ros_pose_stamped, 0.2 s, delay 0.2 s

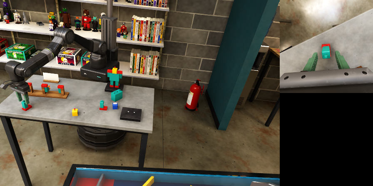R 786 -132 67, 0 0 -100, -12 -99 0, 49. Base. Camera 1576 818 852, -81 -22 -54, -31 95 8
pose: {position: {x: 0.7865, y: -0.1320, z: 0.0672}, orientation: {x: 0.998, y: -0.058, z: -0.001, w: 0.000}}
gripper: {position: 0.0494}
base: {forward: 0.0000, left: 0.0000, turn_left: 0.000}

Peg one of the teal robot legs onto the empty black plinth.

pose: {position: {x: 0.7869, y: -0.1322, z: 0.0348}, orientation: {x: 0.998, y: -0.058, z: 0.000, w: 0.000}}
base: {forward: 0.0000, left: -0.0001, turn_left: 0.000}
